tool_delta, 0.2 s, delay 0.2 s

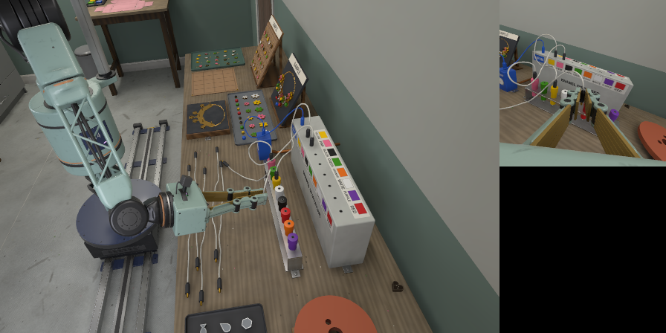R -22 671 628, 89 27 36, 40 -11 -91, 11. Camera 844, -4 66 75, 100 7 0

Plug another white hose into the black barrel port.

R501485558490517515489
